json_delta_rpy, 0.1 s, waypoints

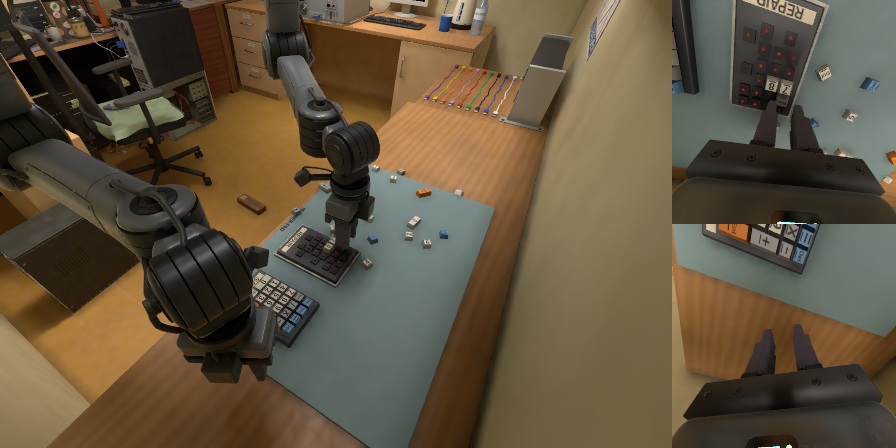R 348 -270 100, 0 0 -100, 87 49 0, 28. L 326 37 64, -1 0 -100, -8 100 0, 22. Base. Camera 526 -348 537, -35 61 -71, 85 52 2

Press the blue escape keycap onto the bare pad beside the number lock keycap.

{"right": {"position": {"x": 0.0, "y": 0.4, "z": 0.8}, "rotation": {"roll": -0.3, "pitch": 0.1, "yaw": 0.4}}, "left": {"position": {"x": 23.4, "y": 44.1, "z": 2.9}, "rotation": {"roll": -0.1, "pitch": -0.3, "yaw": 32.8}, "grip": 0.30}, "base": {"forward": 0.3, "left": -0.7, "turn_left": 0.0}}
